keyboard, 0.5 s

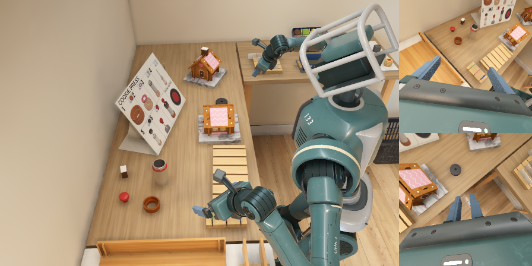R 222 856 1381, -34 85 40, 46 -22 86, 20. L 10 775 612, -46 65 60, 78 -2 62, 110. Base. Camera 1092, -3 66 75, 100 4 0

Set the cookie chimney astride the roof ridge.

B 12 -6 -1.2
